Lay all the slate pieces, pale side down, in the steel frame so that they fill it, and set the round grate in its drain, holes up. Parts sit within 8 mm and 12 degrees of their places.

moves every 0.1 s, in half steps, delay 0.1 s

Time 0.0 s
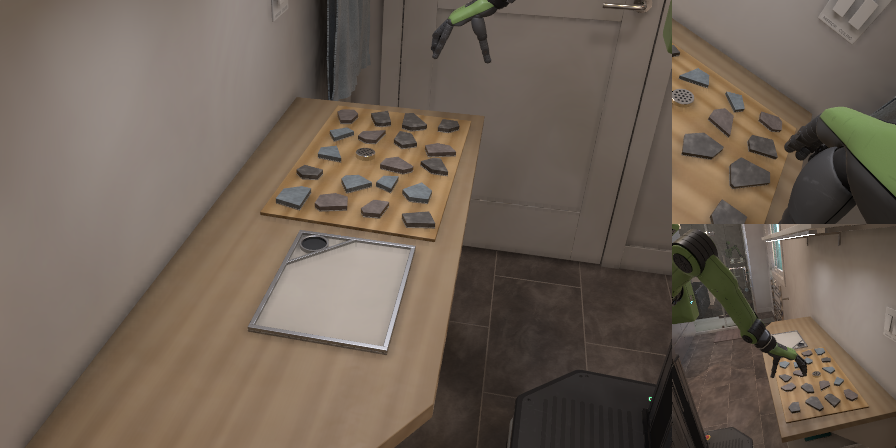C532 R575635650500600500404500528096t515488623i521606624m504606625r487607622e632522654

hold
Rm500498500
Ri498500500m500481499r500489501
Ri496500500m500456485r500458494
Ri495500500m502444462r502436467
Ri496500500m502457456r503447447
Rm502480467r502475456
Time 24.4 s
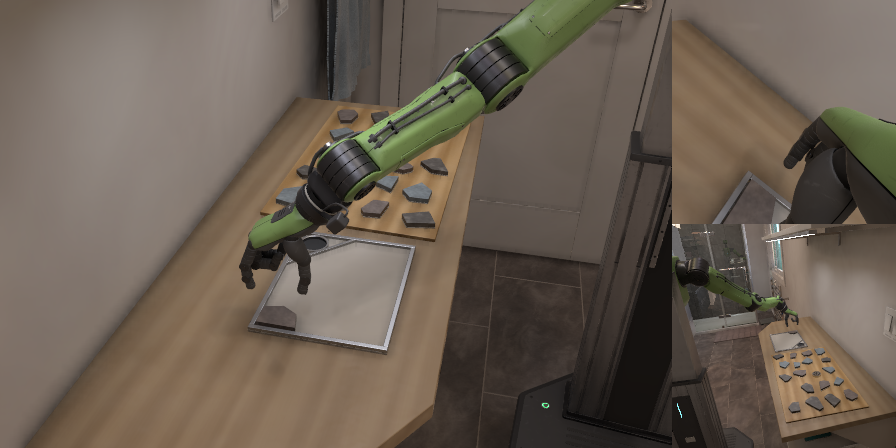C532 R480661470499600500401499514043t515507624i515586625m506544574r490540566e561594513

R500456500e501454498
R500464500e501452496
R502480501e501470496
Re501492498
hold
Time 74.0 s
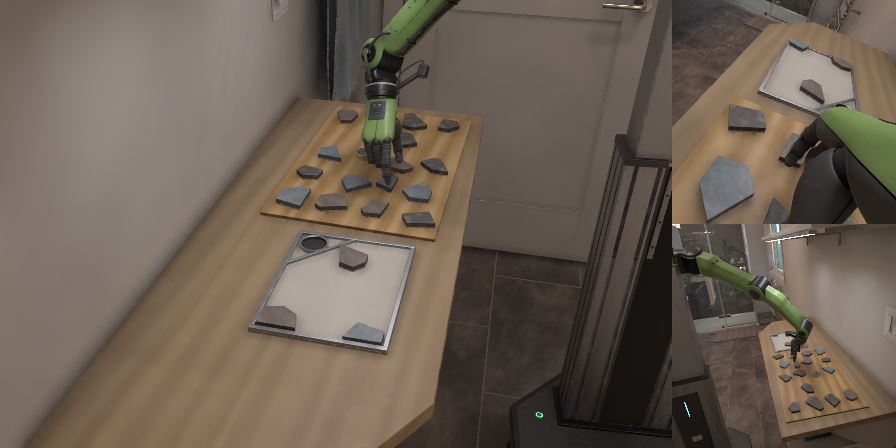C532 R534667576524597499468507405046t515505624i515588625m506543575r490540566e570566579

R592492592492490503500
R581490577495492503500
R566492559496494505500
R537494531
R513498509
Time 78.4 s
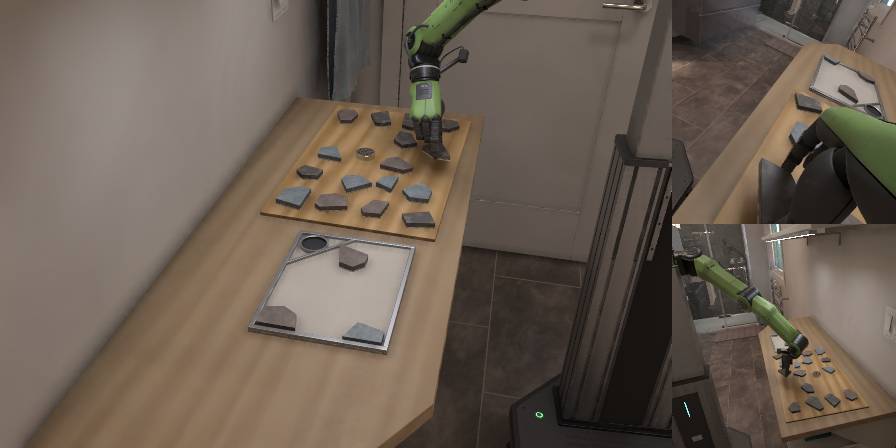C532 R557667599520598494477499403034t515512624i515579626m506545563r490543556e584574587

hold
B500500493
B500500478
R502500501 B500500459
R503500505 B500500444
B500500435
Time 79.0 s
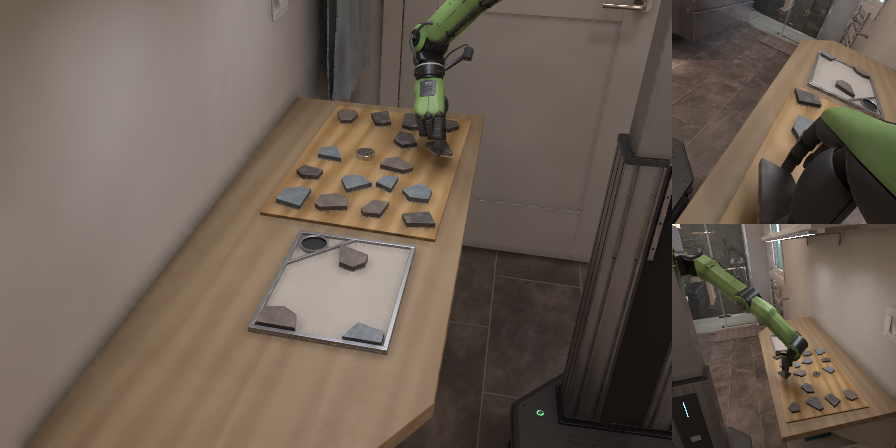C532 R560667605520598493471499404034t515512624i515579626m506545563r490543556e587574592

B500500431
B500500433
B500500442
B500500456
B500500473
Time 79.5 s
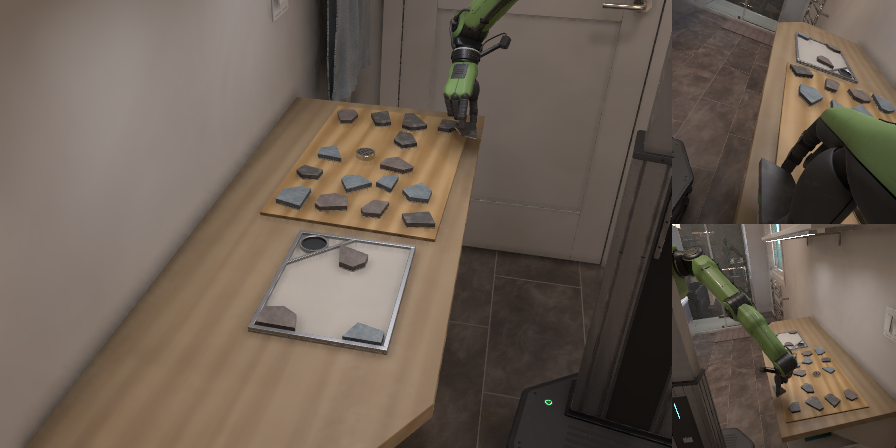C532 R580667629517598489450499413034t515512624i515579626m506545563r490543556e603574609

R498498499
R497498497
hold
hold
hold
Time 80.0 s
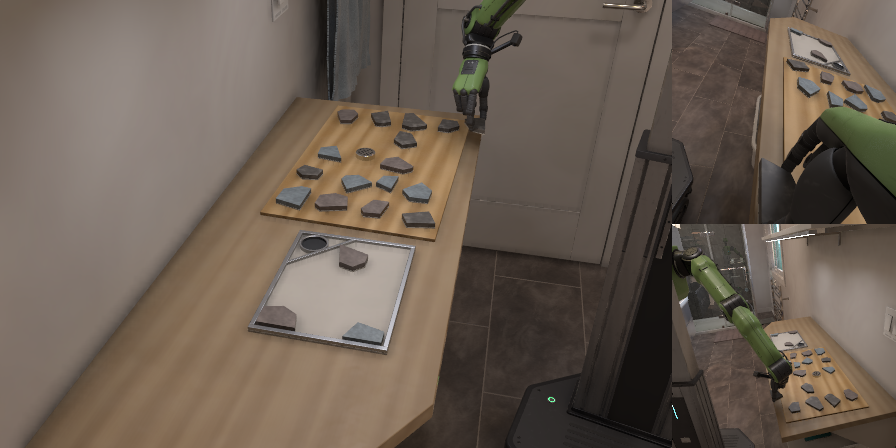C532 R584667633517598488446499416034t515512624i515579626m506545563r490543556e606574613

R475500486501502496500
R444500470499506492500
R412498452500508487500
R397496439502510486500
R392496429503512484500
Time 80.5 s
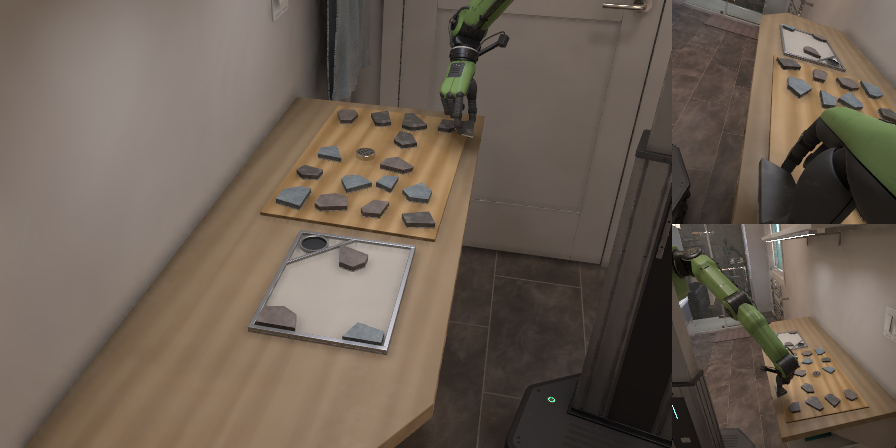C532 R574667628522597487443502418034t515512624i516579626m506545563r490543556e600571612

R396496427506512487500
R400496423508514488500
R401494419509516489500
R403496417511518493500
R405498414513518498500
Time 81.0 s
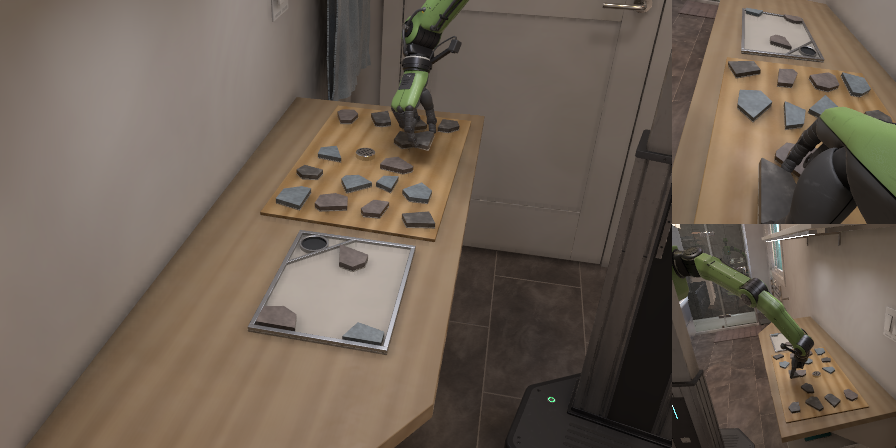C532 R548666608533594489435514425034t515512624i516579626m506545563r490543556e583562608

R411500411513520500500
R414500406512524505500
R419502404511528509500
R426502402508532512500
R432502400507536516500
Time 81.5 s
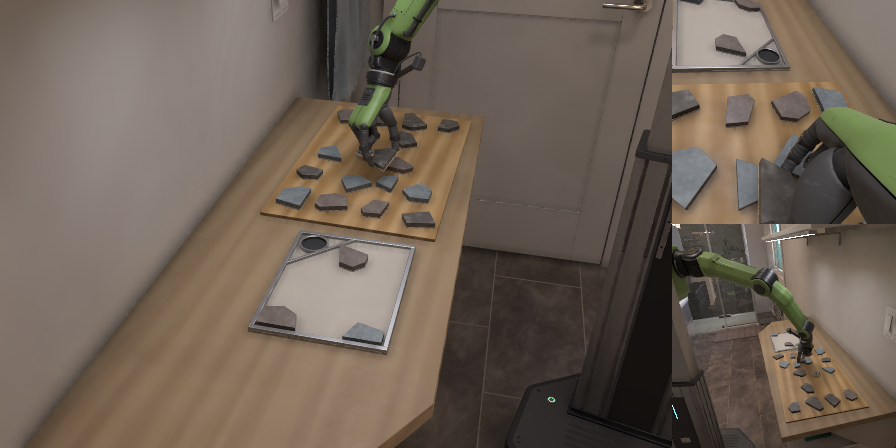C532 R525666585530595493422521442034t515512624i516579626m506545563r490543556e568556600

R441500403504540520500
R456500410502542523500
R468500417499544523500
R483502425496548523500
R492502430493550520500
